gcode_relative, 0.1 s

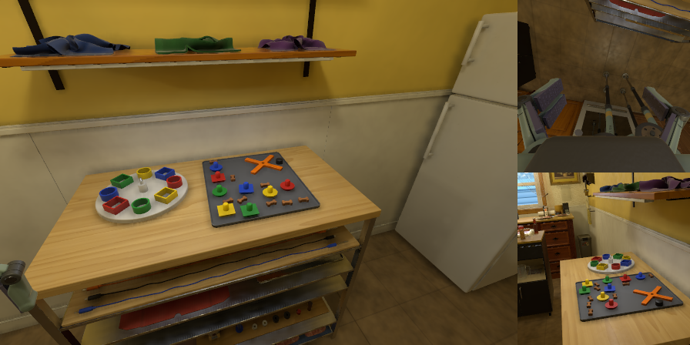R 491 173 1106, 0 0 -100, 0 -100 0, 120. Base. Head -30 31. Camera 234 -45 1369, 75 -42 -51, -49 -87 0

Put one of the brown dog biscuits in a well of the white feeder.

G91 G1 X0.0 Y0.1 Z0.0
